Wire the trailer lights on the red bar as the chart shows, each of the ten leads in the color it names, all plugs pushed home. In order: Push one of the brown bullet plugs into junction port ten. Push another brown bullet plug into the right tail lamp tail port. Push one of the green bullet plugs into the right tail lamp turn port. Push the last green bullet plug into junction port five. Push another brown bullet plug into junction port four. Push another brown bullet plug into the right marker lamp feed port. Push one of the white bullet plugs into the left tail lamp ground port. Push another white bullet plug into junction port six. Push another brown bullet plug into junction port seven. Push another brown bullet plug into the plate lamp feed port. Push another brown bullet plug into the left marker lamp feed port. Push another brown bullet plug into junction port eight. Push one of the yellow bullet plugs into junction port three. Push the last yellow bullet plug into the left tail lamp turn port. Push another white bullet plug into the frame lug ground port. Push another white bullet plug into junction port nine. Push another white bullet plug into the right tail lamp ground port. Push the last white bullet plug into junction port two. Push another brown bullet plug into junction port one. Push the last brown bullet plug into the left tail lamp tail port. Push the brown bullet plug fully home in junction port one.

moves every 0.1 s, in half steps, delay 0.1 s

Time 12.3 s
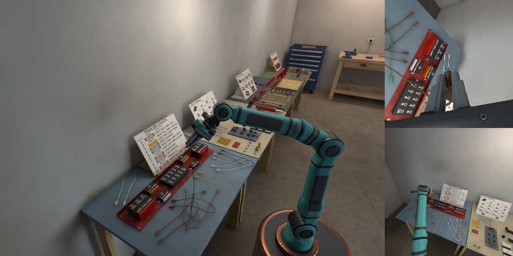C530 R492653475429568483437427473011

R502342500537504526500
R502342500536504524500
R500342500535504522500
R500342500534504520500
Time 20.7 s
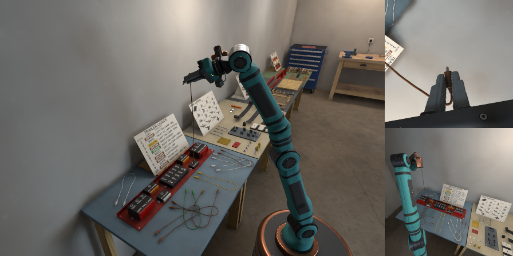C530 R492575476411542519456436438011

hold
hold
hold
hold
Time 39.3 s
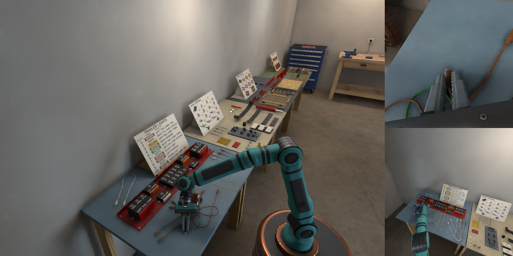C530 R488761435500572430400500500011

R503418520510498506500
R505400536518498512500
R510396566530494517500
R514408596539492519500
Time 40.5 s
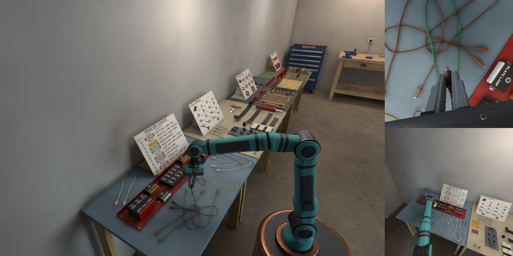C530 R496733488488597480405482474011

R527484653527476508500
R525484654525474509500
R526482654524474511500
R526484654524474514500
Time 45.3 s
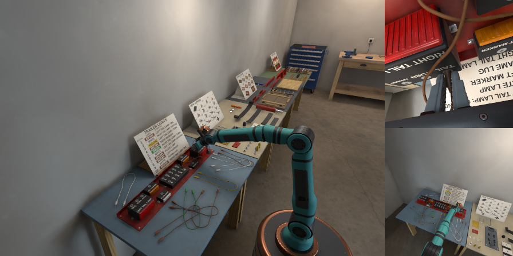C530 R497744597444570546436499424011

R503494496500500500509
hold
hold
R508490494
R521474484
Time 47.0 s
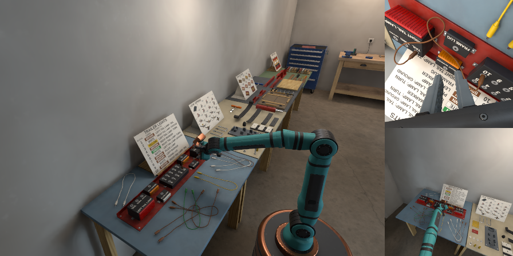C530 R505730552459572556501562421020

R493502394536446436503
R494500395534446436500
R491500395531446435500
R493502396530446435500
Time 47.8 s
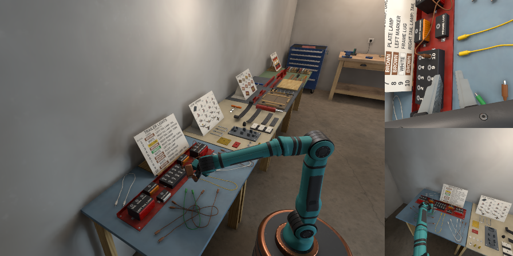C530 R503731514476572565587546480023

R495536399516458445500
R494540410513466452500
R496538426510474464500
R496534442505480472500
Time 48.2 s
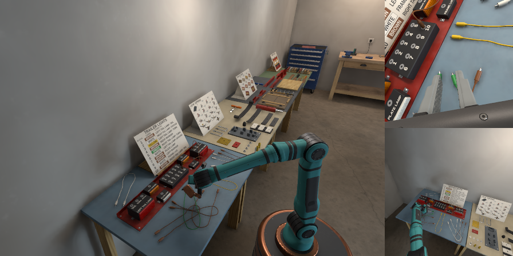C530 R501737496484572568599514509023

R498522460501488482500
R501512480
R500504494500498498500
hold
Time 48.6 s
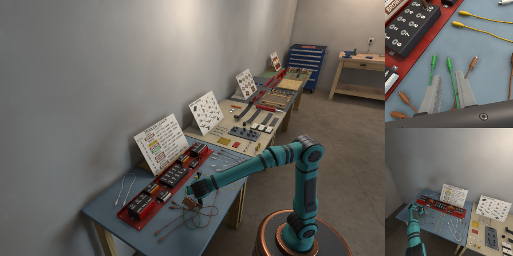C530 R500742488487572568598500519023

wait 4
R502498502
hold
hold
R499508514
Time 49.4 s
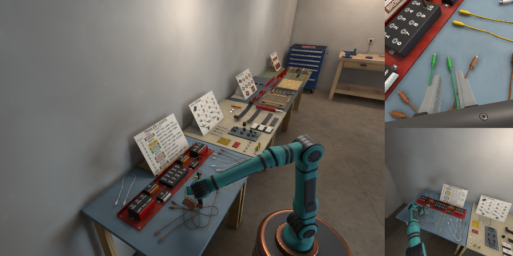C530 R500742488487572568598500519023

R498520526
R495538540
R493548549500498500500
R492554553
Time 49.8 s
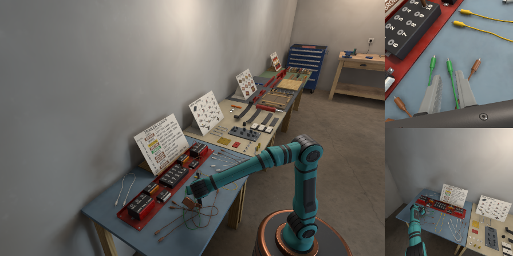C530 R499747492487572568598500519023

R491554551
R495550542
R496546532
R497534522
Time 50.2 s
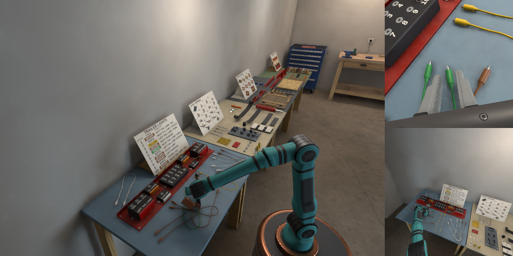C530 R498757501487572568598500520023

R499524514
R501512508
R502504502
hold
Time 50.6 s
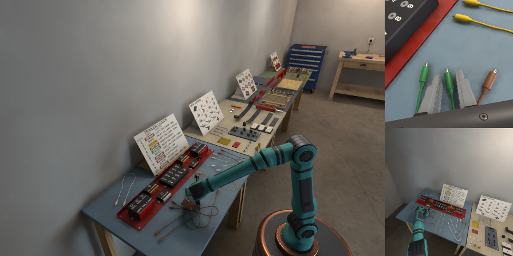C530 R497761503486572568598500520023

R502500500500500500477
hold
hold
hold
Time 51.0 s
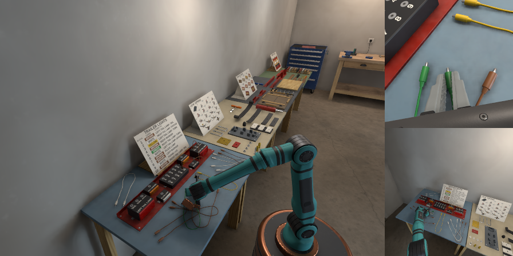C530 R497761503486572568598500520011

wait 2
R502478498
R504454492498500500500
R503422482490502507500
R502404470481506513500
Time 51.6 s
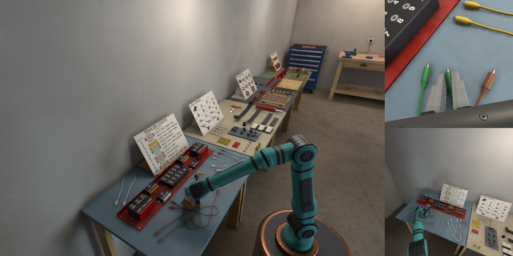C530 R497758503486572568598500520011

R495388454469510520500
R489384436461514522500
R484384420453518523500
R480390410450522522500
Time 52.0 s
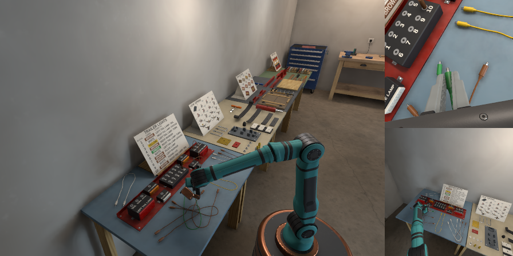C530 R497740495482580557598512514011

R476396405450526519500
R475400401449530517500
R473402397451532514500
R474400398452536510500
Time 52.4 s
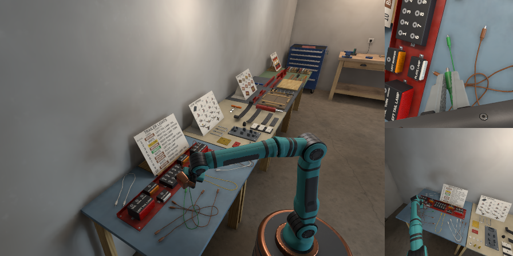C530 R492722479478592534596526493011

R476398400456538508500
R477392409459542506500
R484380432463542504500
R489366461468544504500
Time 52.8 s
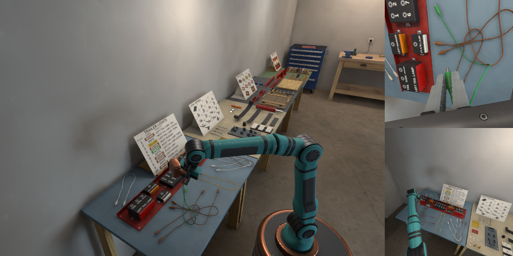C530 R488704461478597513590525464011

R497358484468544505500
R500354496470546508500
R501354501469546510500
R501354502467544510500
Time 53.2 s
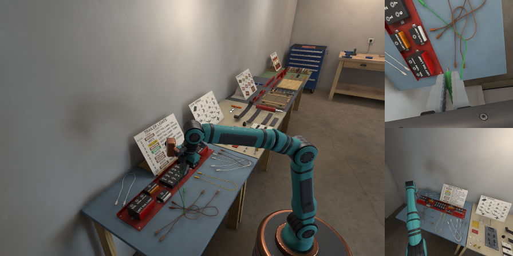C530 R486679456476597500575518437011

R498356501464542512500
R501356502459540515500
R501356502453538517500
R501358502449536519500
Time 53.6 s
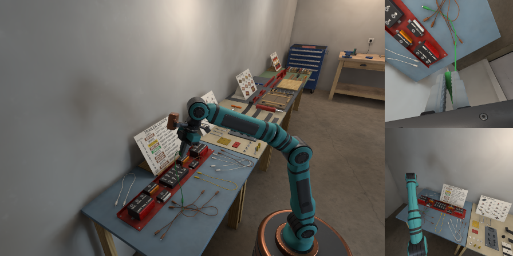C530 R486654456468594486555507417011

R498358501445532520500
R498360501440528521500
R500360500436522519500
R500360500435518518500
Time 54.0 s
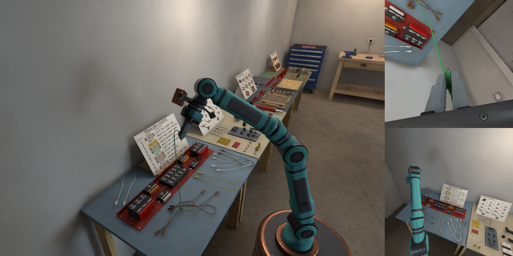C530 R486629455453581465538483409011

R500366500437514516500
R498374501440512513500
R500388500448508511500
R500402500458504506500
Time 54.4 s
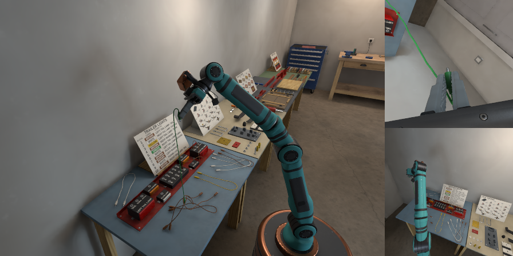C530 R486605455442559444532453418011

R497420500469502505500
R498438501478500501500
R500464500487500499500
R500484500493500500500
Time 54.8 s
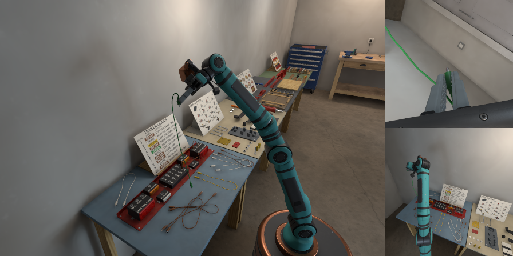C530 R486590455439544434532438428010

hold
hold
hold
hold
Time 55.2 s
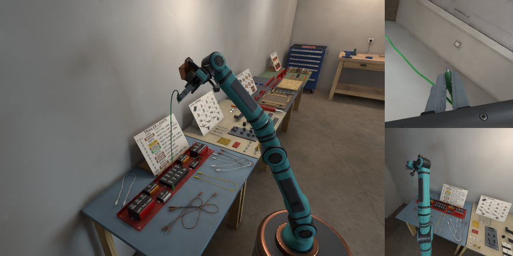C530 R486588455439542433532436430010

hold
R503500498
hold
hold
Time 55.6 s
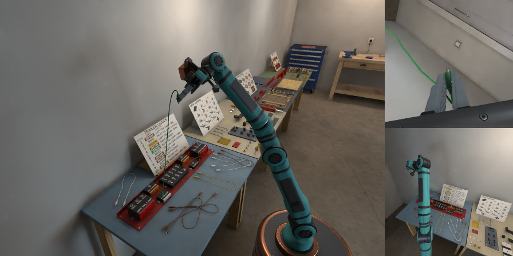C530 R486588455439542433532436430010

hold
hold
hold
hold
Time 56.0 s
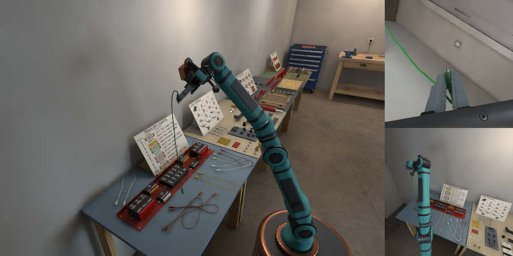C530 R486588455439542433532436430010

hold
hold
hold
hold
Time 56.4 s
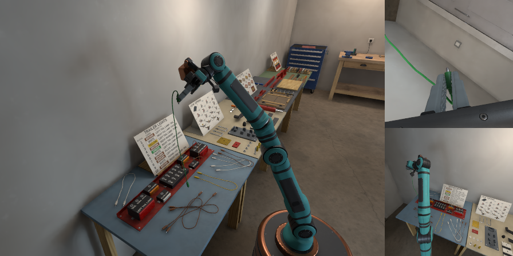C530 R486588455439542433532436430010

hold
hold
hold
hold
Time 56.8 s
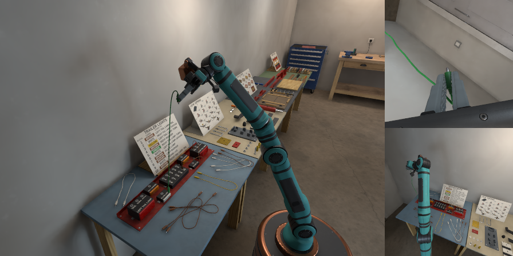C530 R486588455439542433532436430010

hold
hold
hold
hold
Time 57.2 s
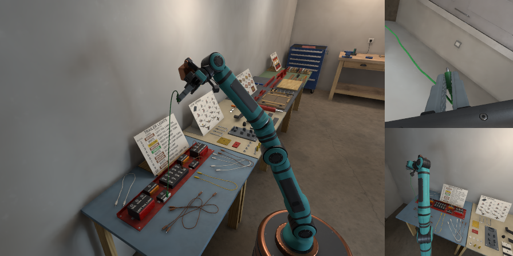C530 R486588455439542433532436430010

hold
hold
hold
hold
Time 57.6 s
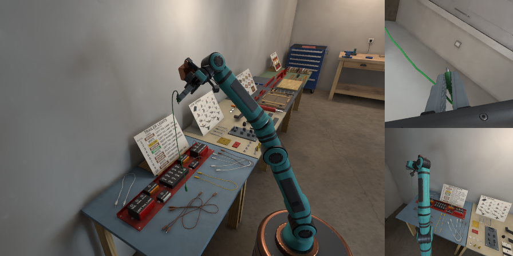C530 R486588455439542433532436430010

hold
hold
hold
hold
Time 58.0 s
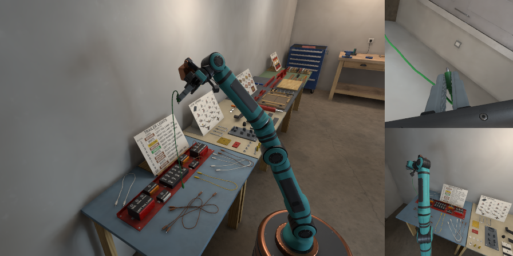C530 R486588455439542433532436430010

hold
hold
hold
hold
